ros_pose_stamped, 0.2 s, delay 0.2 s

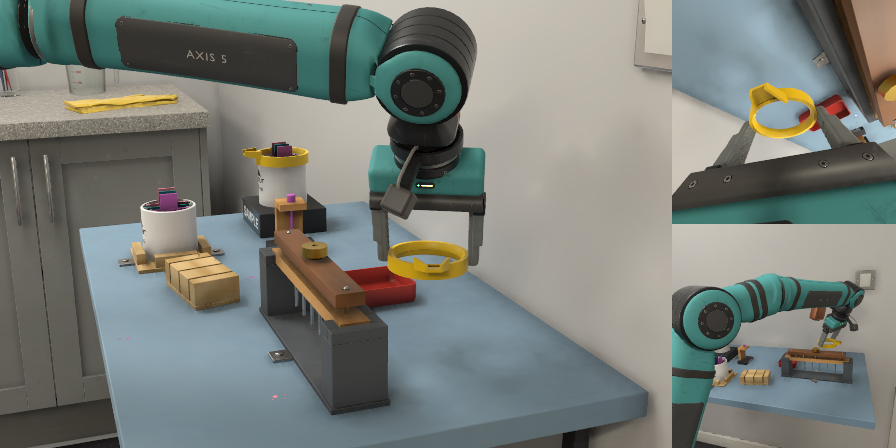R 831 -212 955, 14 40 -91, -94 35 1, 84. Camera 580 -1063 1238, 17 95 -28, 98 -18 -1
pose: {position: {x: 0.8312, y: -0.2118, z: 0.9548}, orientation: {x: -0.557, y: 0.801, z: 0.127, w: 0.177}}
gripper: {position: 0.0841}

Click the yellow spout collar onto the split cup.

pose: {position: {x: 0.7719, y: -0.1287, z: 0.9979}, orientation: {x: -0.411, y: 0.886, z: 0.093, w: 0.196}}
gripper: {position: 0.0743}
